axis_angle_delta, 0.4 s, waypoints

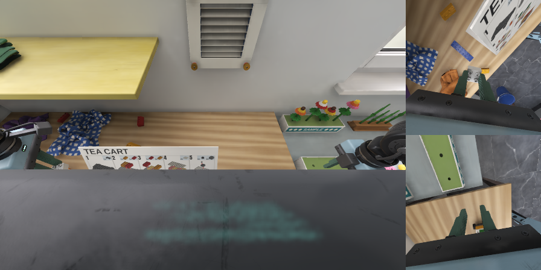R 262 -438 172, 0 1 -100, -100 -1 0, 30. L 253 442 235, 0 0 -100, -92 -38 0, 25. Base. Head 0 57. Camera 115 0 624, 54 0 -84, 0 -100 0

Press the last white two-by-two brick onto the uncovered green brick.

right position: 0.0 0.0 0.0
left position: 0.2 0.0 -0.5; gripper: 1.0
base: 0.0 0.0 0.0
head: 0.1 -0.1
